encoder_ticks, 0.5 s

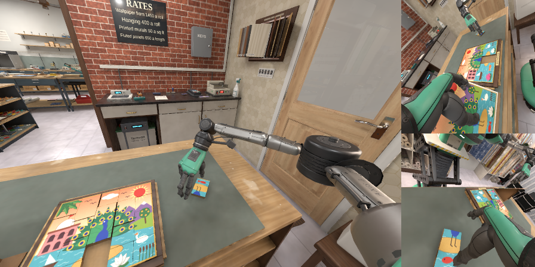R joints 91 45 -88 83 123 -86 -90, 480 -155 66, 0 0 -100, -58 82 0, 96, tips 15 -11 123, 24 103 125, 6 104 126, -10 40 66, -21 39 60. L joints 104 114 -86 127 117 -70 -39, 333 367 160, 0 0 -100, -65 76 0, 66, tips 15 -7 124, 23 -87 125, 6 -87 125, -10 -40 66, -21 -39 59. Torso joints 238. Base. Camera 147 -34 468, 82 -34 -47, -36 -93 5
3084,2563,1047,2988,3446,1070,1019,96,15,-11,123,24,103,125,6,104,126,-10,40,66,-21,39,60,3231,3346,1074,3490,3376,1248,1607,66,15,-7,124,23,-87,125,6,-87,125,-10,-40,66,-21,-39,59,238,0,0,2048

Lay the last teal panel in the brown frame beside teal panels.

3079,2506,1033,2855,3421,934,795,96,15,-11,124,24,104,126,6,105,125,-10,40,66,-21,40,60,3230,3345,1073,3489,3376,1248,1606,65,15,-6,124,23,-87,125,6,-87,125,-10,-40,66,-21,-39,59,238,0,0,2048
